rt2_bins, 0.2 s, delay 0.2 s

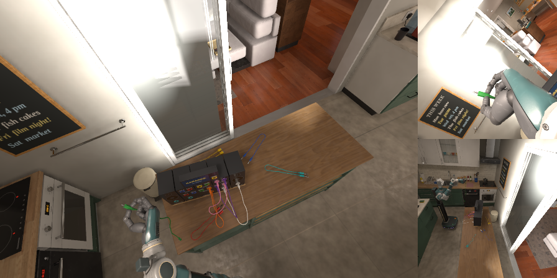R 633 -82 1612, 65 76 4, 76 -65 0, 1, tips 18 34 106, 20 56 108, 6 45 63, -10 43 56, -22 42 51. Base. Camera 422 -392 2213, 54 0 -84, -22 -97 -14

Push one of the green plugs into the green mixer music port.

0 149 124 111 128 128 133 255 128 128 128 128 128 128 128 128 128 128 128 128 128 128 128 128 128 128
